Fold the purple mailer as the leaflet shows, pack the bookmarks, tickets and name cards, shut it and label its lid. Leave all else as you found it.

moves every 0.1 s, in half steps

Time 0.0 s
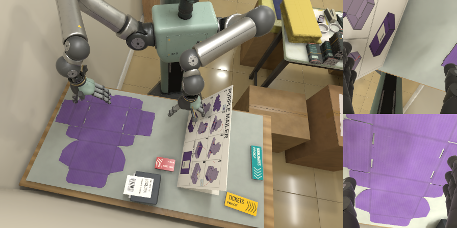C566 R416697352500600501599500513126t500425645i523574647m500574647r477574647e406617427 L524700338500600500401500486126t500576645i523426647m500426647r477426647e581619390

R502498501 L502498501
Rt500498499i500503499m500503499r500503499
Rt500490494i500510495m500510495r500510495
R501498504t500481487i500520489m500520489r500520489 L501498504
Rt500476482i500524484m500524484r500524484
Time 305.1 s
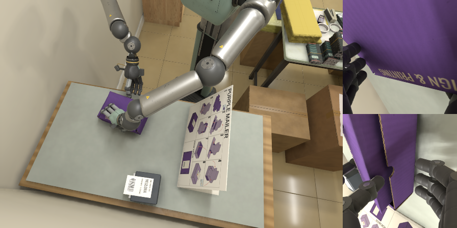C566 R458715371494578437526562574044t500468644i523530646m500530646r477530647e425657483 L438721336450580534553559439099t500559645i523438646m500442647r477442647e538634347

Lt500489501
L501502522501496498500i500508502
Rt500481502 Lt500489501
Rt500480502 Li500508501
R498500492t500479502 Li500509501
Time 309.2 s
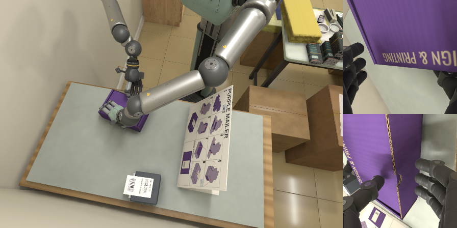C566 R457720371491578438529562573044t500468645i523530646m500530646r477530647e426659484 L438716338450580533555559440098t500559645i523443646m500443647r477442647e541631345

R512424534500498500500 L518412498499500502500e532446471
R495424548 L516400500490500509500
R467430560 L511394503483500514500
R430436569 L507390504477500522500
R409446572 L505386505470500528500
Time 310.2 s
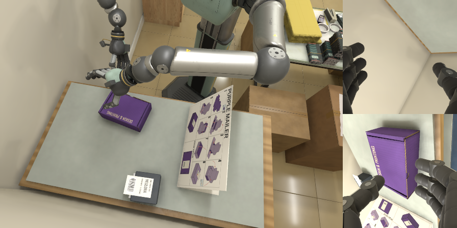C566 R442697391492578438528561574044t500468645i523530646m500530646r477530647e419643504 L441655338423564502535545418098t500558645i523443646m500443647r477443647e572604331

L500470502e504496499
Le498500500
hold
hold
L505498503
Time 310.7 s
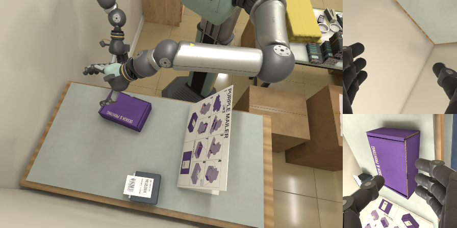C566 R442697391492578438529561574044t500468645i523530646m500530646r477530647e419643504 L440651338421561501533544417098t500558645i523443646m500443647r477443647e573603331

hold
hold
R502498501
R502498501
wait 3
B500499504
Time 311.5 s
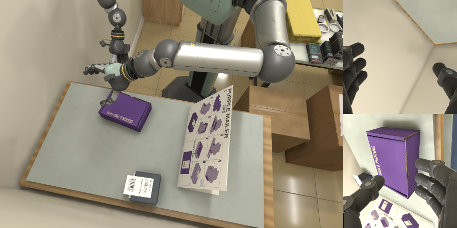C566 R442697391492578438528561574044t500468645i523530646m500530646r477530647e419643504 L441651338421561501534544417098t500558645i523443646m500443647r477443647e573603331

B501496512
B501492521
B502489528
B502487536
B503485544
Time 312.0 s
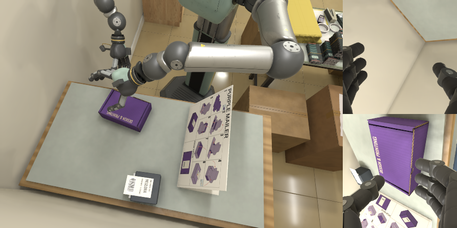C566 R446697383497578438522561576044t500468645i523530646m500530646r477530647e412643495 L448651331421561494541544420098t500558645i523443646m500443647r477443647e581603336

B504482550
B505480556
B505478563
B505476568
B505474573
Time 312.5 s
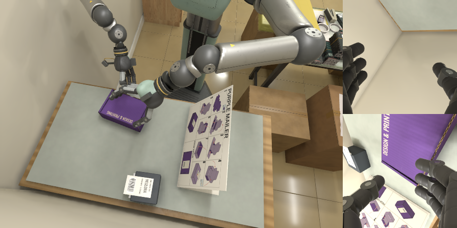C566 R457697366511578439505561579044t500468645i523530646m500530646r477530647e400643467 L471651315425561477557544431098t500558645i523443646m500443647r477443647e600603349

B506473576
B506473578
B507472580
B507471582
B507471581
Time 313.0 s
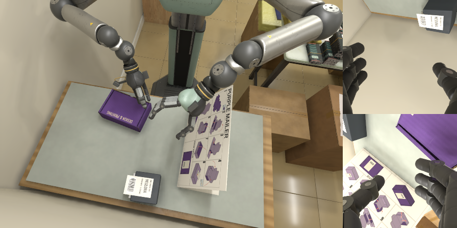C566 R478697347529578445481561577044t500468645i523530646m500530646r477530647e393643426 L507651303435561455575544451098t500558645i523443646m500443647r477443647e619603374

B506471581
B506472579
B506473577
B506474574
B506476570
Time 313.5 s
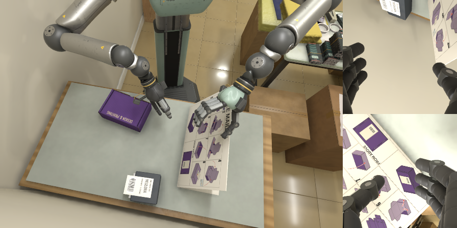C566 R503697336544578456459561567044t500468645i523530646m500530646r477530647e398643386 L543651302451561438586544476098t500558645i523443646m500443647r477443647e630603403

B505478564
B504479559
B504481554
B503483546
B503486539
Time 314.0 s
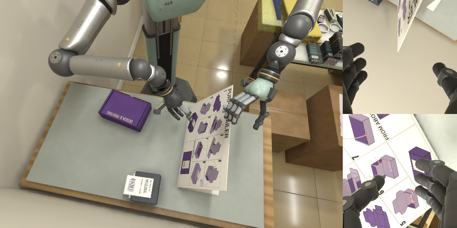C566 R523697333553578466445561557044t500468645i523530646m500530646r477530647e410643359 L570651309466561429590544495098t500558645i523443646m500443647r477443647e632603426

B502489531
B502492524
B501495515
L501498504 B500498507
hold
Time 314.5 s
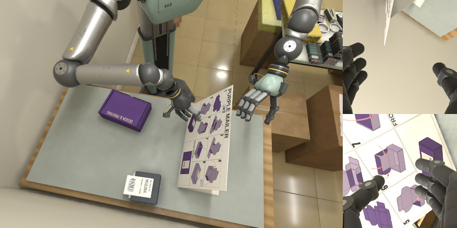C566 R530697332555578471441561552044t500468645i523530646m500530646r477530647e416643350 L579651312472561426590544502098t500558645i523443646m500443647r477443647e632603434

hold
hold
hold
R459500475520526483500
R420500450543550467500
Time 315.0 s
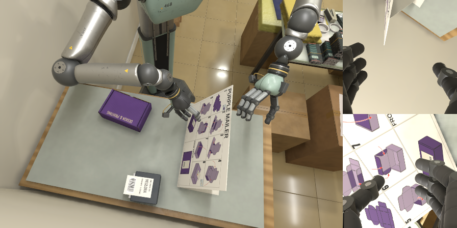C566 R530697332556578471443561555044t500468645i523530646m500530646r477530647e411642352 L579651312472561426590544502098t500558645i523443646m500443647r477443647e632603434

R399496440550558459500
R398496439552560458500
R403498440550560459500
R407500440550558461500
R408500442550558461500
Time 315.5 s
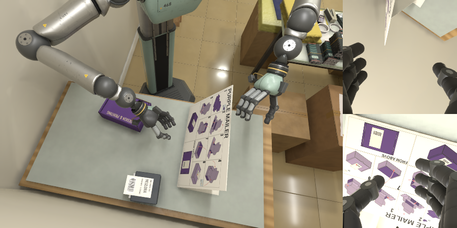C566 R500697314568567470514528595044t500468645i523530646m500530646r477530647e386629370 L579651312472561426590544502098t500558645i523443646m500443647r477443647e632603434

R409498442550558461500
R403500441554556460500
R399500440557550457500
R390500438559546457500
R381500437563544456500
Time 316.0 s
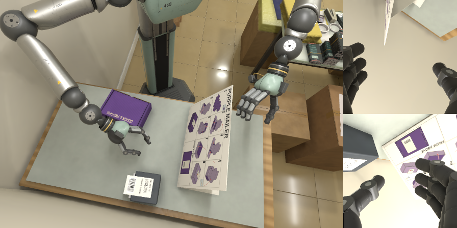C566 R472697297576556466559466573044t500468645i523530646m500530646r477530647e379618378 L579651312472561426590544502098t500558645i523443646m500443647r477443647e632603434

R379498435563542456500
R381500437563540456500
R397500441563540456500
R412502445563542456500
R442502450559540457500
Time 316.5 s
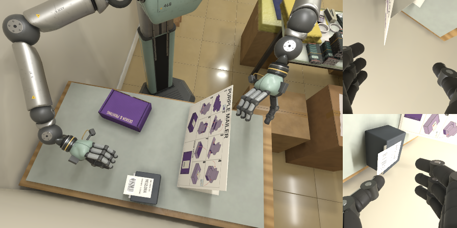C566 R442697279583543463550414513044t500468645i523530646m500530646r477530647e381623377 L579651312472561426590544502098t500558645i523443646m500443647r477443647e632603434

R473506459550534461500
R513534470527520469500
R540558478505508478500
R534544489497502488500
R514512499
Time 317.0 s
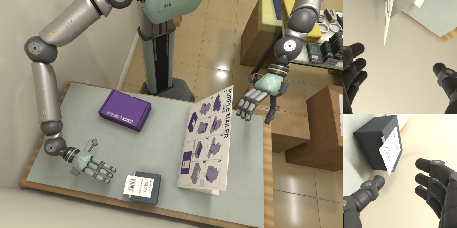C566 R444706271586530459526405486044t500468645i523530646m500530646r477530647e388640372 L579651312472561426590544502098t500558645i523443646m500443647r477443647e632603434

hold
hold
hold
hold
R502496500
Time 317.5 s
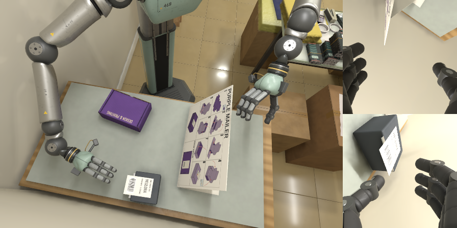C566 R445706271586529458526404487044t500468645i523530646m500530646r477530647e388640372 L579651312472561426590544502098t500558645i523443646m500443647r477443647e632603434

R502496500
hold
hold
R518538498494500493500t500503499i500499500m500499500r500498499
R536574489490500484500t500506499i500495500m500495500r500495499
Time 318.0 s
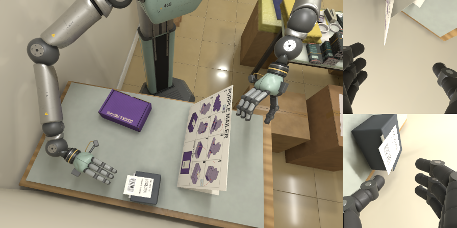C566 R446709270587527458524404488044t500469645i523530646m500530646r477529647e390644371 L579651312472561426590544502098t500558645i523443646m500443647r477443647e632603434

R553570481491500482500t500506500r500495500
R556542476492500483500t500505500
R551516481t500505500i500496500m500496500r500496500
R540502488497502497500t500505500i500496500m500496500r500496500
R517494496t500505500i500496500m500496500r500495500
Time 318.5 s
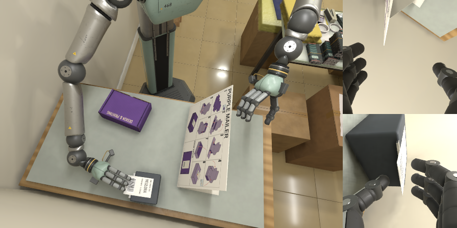C566 R459720264589514457513401494030t500476645i523524646m500523646r477523646e407661365 L579651312472561426590544502098t500558645i523443646m500443647r477443647e632603434

Rt500505500i500496500m500496500r500496500
Rt500505500i500496500m500496500r500496500
Rt500505500i500496500m500496500r500496500
R502498501t500505500i500496500m500496500r500496500
Rt500505500i500496500m500496500r500496500
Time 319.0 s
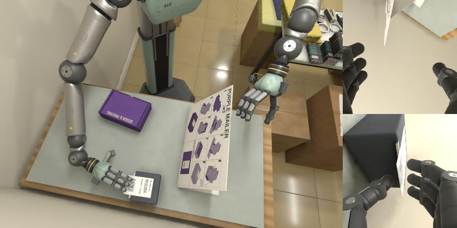C566 R460720264589514456513401494017t500483645i523518646m500518646r477517646e408661365 L579651312472561426590544502098t500558645i523443646m500443647r477443647e632603434

Rt500505500i500496500m500496500r500496500
Rt500505500i500496500m500496500r500496500
Rt500505500i500496500m500496500r500496500
Rt500505500i500496500m500496500r500496500
Rt500505500i500496500m500496500r500496500
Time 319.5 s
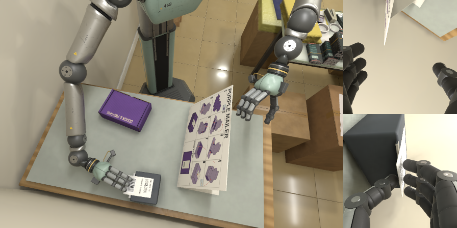C566 R460720264589514456513401494005t500489645i523513646m500512646r477512646e408661365 L579651312472561426590544502098t500558645i523443646m500443647r477443647e632603434

Rt500505500i500496500m500496500r500495500
R501496506i500496500m500496500r500495500
Ri500496500m500495500r500495500
Ri500495500m500501500r500500499
Rt500503498i500499499m500499499r500498499
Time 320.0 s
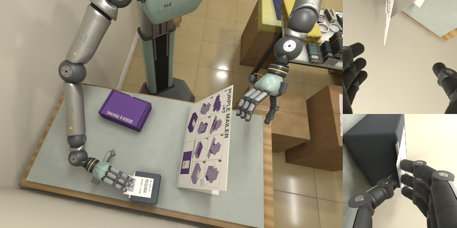C566 R459720264589514456513401494000t500492646i523509647m500509647r477508647e407661365 L579651312472561426590544502098t500558645i523443646m500443647r477443647e632603434

Rt500507497i500498499m500498499r500497499
Rt500509495i500497498m500495498r500495498
R503488503502500508500t500509496i500496498
R505470503503500522500r500495498
R507458502504500534500e445406487
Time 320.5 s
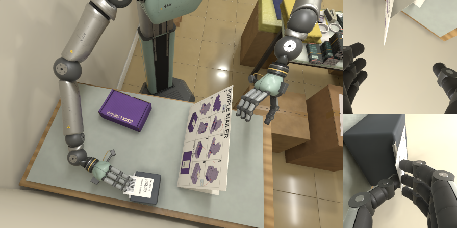C566 R460717264588521456520402493000t500494644i523507646m500508646r477507646e402655365 L579651312472561426590544502098t500558645i523443646m500443647r477443647e632603434

R509458504505500538500
R511460503505500538500m500494498r500498499
R513462503505500538500r500499500
R513460503504500532500r500499500
R511456501502500524500
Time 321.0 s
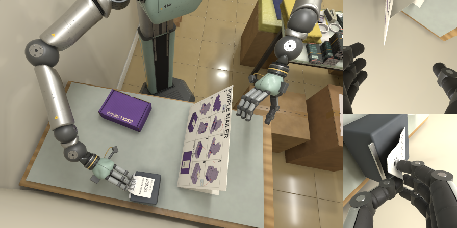C566 R463708264575551458551415489000t500495644i523505645m500509647r477504645e393634364 L579651312472561426590544502098t500558645i523443646m500443647r477443647e632603434

R505446503
R498432507500498500500
R499436513501498494500
R512458522500500492500
R553480539499500494500
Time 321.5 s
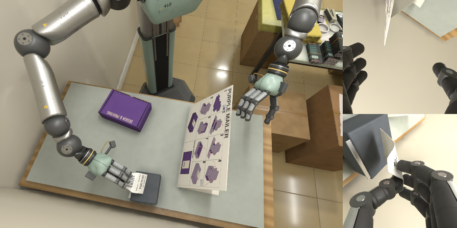C566 R463695265574553458553416488000t500496644i523505645m500509647r477504645e388627367 L579651312472561426590544502098t500558645i523443646m500443647r477443647e632603434

R607492560
R608494556
R560498533
hold
hold
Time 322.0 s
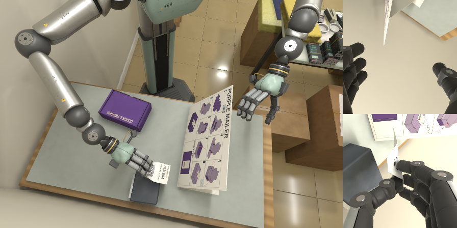C566 R482693275575551458552415489000t500496644i523505645m500509647r477504645e389628367 L579651312472561426590544502098t500558645i523443646m500443647r477443647e632603434

hold
hold
Rt500505498m500493497r500499499 B500500499
R503496503 B500504493
B500511480
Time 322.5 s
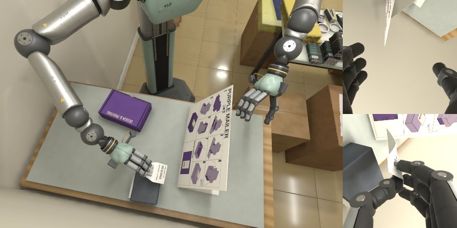C566 R481693275575551458552415489000t500495644i523505645m500509647r477503645e388628368 L578651312471561427590544502098t500558645i523443646m500443647r477443647e632603433

B501520465
B502526452
R503496505500500500500 B503532442
B503536435
B503539429
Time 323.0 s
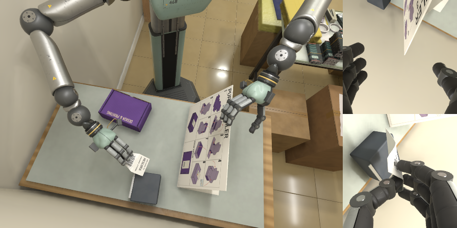C566 R459693287566551444548415479000t500495644i523505645m500509647r477503645e386628395 L562651305458561433588544485098t500558645i523443646m500443647r477443647e637603414

B503539427
B504538429
B504535434
B503531442
B502525452
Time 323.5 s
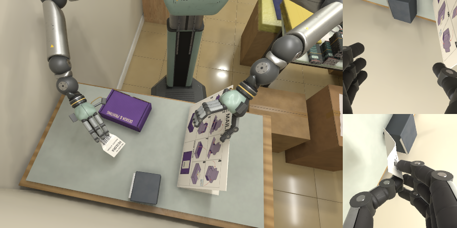C566 R433693310549551430541415467000t500495644i523505645m500509647r477503645e390628433 L537651300442561446582544463098t500558645i523443646m500443647r477443647e638603386

B501519464
B500511479
B500504491
B499502492
B498505484
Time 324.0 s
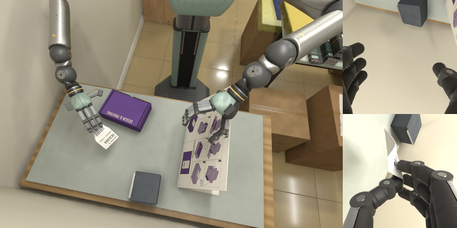C566 R426693318543551426539415464000t500495644i523505645m500509647r477503645e393628444 L529651300438561451578544456098t500558645i523443646m500443647r477443647e636603378

Rt500504498m500492497 B497509472
B497512462
B496515452
B495518444
B494520437
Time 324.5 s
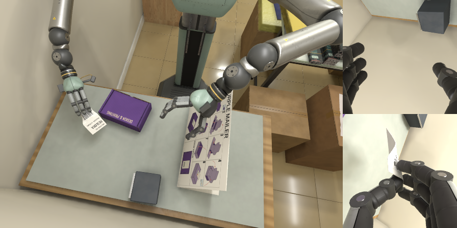C566 R410693339531551420533415458000t500495644i523505645m500509647r477503645e397628469 L509651305431561461570544444098t500558645i523443646m500443647r477443647e627603365

B494522431
B494523426
B494524423
B493524422
B493525421
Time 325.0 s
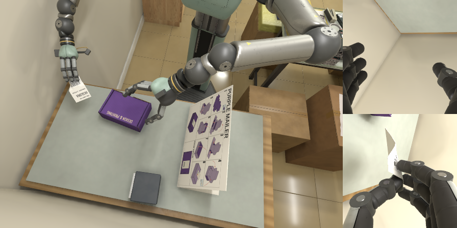C566 R390693381508551414520415451000t500495644i523505645m500509646r477503645e414628510 L476651322423561482552544427098t500558645i523443646m500443647r477443647e606603346

B494524422
R504496501 B494523427
B494521433
B495519438
B496516446
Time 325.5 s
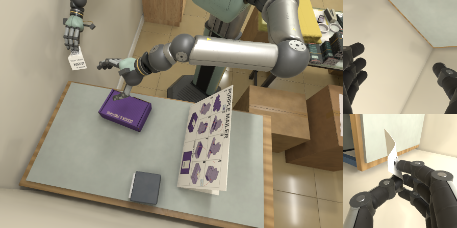C566 R383693426484551415506415448000t500495644i523505645m500509646r477503645e441628544 L449651346421561503531544416098t500558645i523443646m500443647r477443647e582603334

B496514454
B496512463
B497508474
B499505484
hold
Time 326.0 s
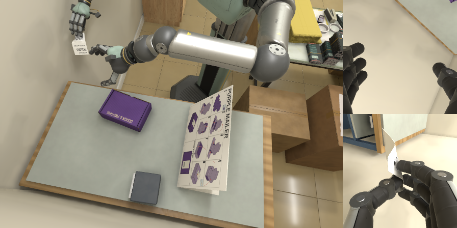C566 R384693447474551418499415447000t500495644i523505645m500509646r477503645e456628557 L440651359422561513520544412098t500558645i523443646m500443647r477443647e569603331

hold
Rm500491496
hold
hold
hold
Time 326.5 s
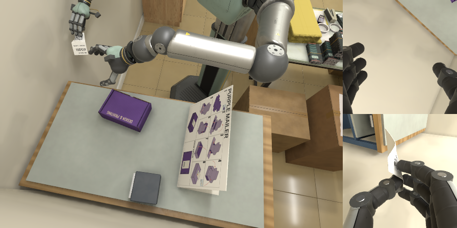C566 R384693447474551418499415447000t500495644i523505645m500509646r477503645e456628557 L439651359422561513520544412098t500558645i523443646m500443647r477443647e569603331

hold
hold
hold
hold
R542440453493504506500 L511514493485512498500t500498500i500503500m500503500r500502500
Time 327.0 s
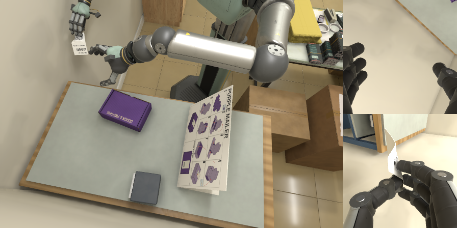C566 R384693447474551418499415447000t500495644i523505645m500509646r477503645e456628556 L439651359422561513520544412098t500558645i523443646m500443647r477443647e569603331

R582384408486510510500 L517532486471522493500t500495500i500507500m500506500r500505500
R599376391482512513500 L520538481467526492500t500491500i500510500m500509500r500508500
R595398394481512513500 L520540481467526492500t500490500i500511500m500511500r500510500
R586420398481512513500 L516538482465526492500t500491500i500511500m500511500r500511500
R581438404482512513500 L513540486465526490500i500512500m500512500r500511500
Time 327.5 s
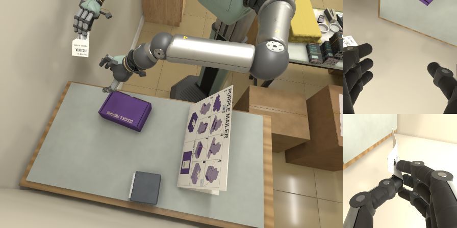C566 R406666420460535415504408461000t500495644i523505645m500509646r477503645e455628555 L444661354430570511500515401077t500549645i523455646m500455647r477453647e568601332

R580454406482512511500e468544436 L515540486467526490500t500494500i500512500m500512500r500512500
R577468411482512511500e469554423 L517538486467526490500t500494500i500512500m500512500r500512500
R575476413481512513500e474568410 L518538483467526492500t500492500i500512500m500512500r500512500
R572486416481512515500e482580401 L518538483467526492500t500491500i500512500m500512500r500512500
R569492419482512513500 L517538486469528491500t500490500i500512500m500512500r500512500
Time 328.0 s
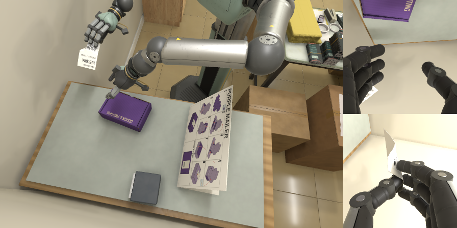C566 R426657395448515416512404476000t500495644i523505645m500509646r477503645e447644533 L447673350439579504474484405051t500541645i523472646m500472647r477470647e564598334

R564502425484512510500 L517538486470528489500t500489500i500512500m500512500r500512500e480490511
R565524428495514497500 L517540486472530488500t500488500i500510500m500507500r500512500e475488514
R565552428506514484500 L515538486474532486500t500488500i500505500m500505500r500506500
R567586428511512477500e535564384 L517538484474534486500t500487500i500503500m500504500r500505500
R559612432512512474500e545556398 L517538484476532485500t500488500
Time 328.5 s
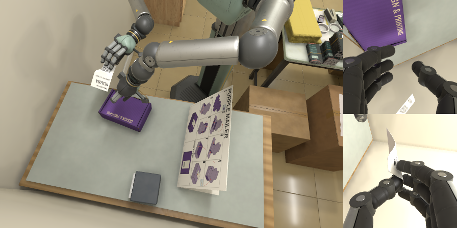C566 R443668374440518422502403476000t500495644i523505645m500509646r477503645e452665501 L451684345449586499445466424024t500525645i523484646m500483647r477483647e559595337

R551622440516512471500e551554415 L517540486476532485500t500493498i500505499m500505499r500506499
R535612450514510474500e551548438 L515540486476532485500t500499500i500501500m500501500r500501500
R509586463504506484500e539536466 L516540488476532485500t500498500
R491562473497502495500e527522485 L516538488474534486500t500494498i500502499m500502499r500502499
R489532488e513512495 L514538488474534486500t500486495i500506498m500506498r500506498e476518510
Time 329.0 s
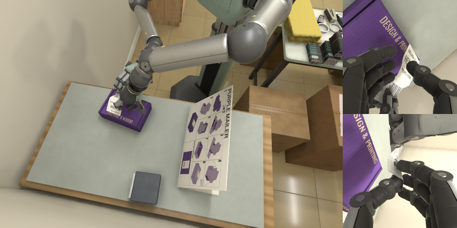C566 R449694361439534429484406469000t500495644i523505645m500509646r477503645e463676487 L455694341459591494422462450015t500519645i523487646m500486647r477486647e552594342

R498508500498500500500 L514536488476530487500t500498500i500499500m500499500r500499500e479526507
L511524493486518493500i500497501
Lt500505503
R502496501
hold
